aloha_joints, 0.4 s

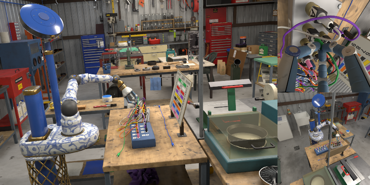R joints -98 68 -82 93 -133 -47 -145, 518 352 1031, 61 -18 -78, 74 -24 63, 5, tips 0 -17 146, 7 0 143, -7 0 143. Torso joints 579. Base. Camera 471 -1662 1685, 3 96 -27, 100 -6 -7
[-1.709, 1.194, -1.438, 1.617, -2.313, -0.828, -2.524, 0.03, 0.000, -0.017, 0.146, 0.007, 0.000, 0.143, -0.007, 0.000, 0.143, 0.579, 0.000, 0.000, 0.000]

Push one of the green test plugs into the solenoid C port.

[-1.713, 1.201, -1.429, 1.622, -2.307, -0.821, -2.521, 0.04, 0.000, -0.016, 0.146, -0.008, -0.003, 0.134, 0.008, -0.003, 0.134, 0.578, 0.000, 0.000, 0.000]
